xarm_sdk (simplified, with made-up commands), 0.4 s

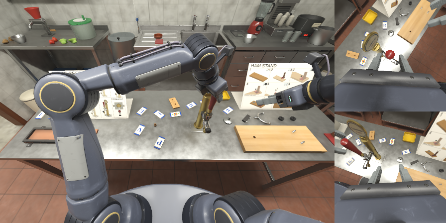R 389 -367 333, 57 24 -79, 39 -92 0, 50. L 424 -184 329, 27 -46 -84, -87 -49 -1, 50. Base. Head 0 49. Camera 50 -2 657, 66 0 -75, 0 -100 0
right.set_servo_cartesian([389.1, -367.0, 332.7, 180.0, -38.2, 22.8])
right.set_gripper_position(387)
left.set_servo_cartesian([423.6, -183.5, 328.7, -179.1, -32.4, -60.9])
left.set_gripper_position(386)
base.move(0.0, 0.0, 0.0)
head.move(0.0, 48.8)

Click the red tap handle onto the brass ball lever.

right.set_servo_cartesian([389.2, -367.2, 332.6, 180.0, -38.2, 22.8])
left.set_servo_cartesian([411.5, -126.6, 358.4, -178.9, -33.0, -56.9])
base.move(-0.1, 0.0, 0.0)
head.move(-0.2, 48.7)
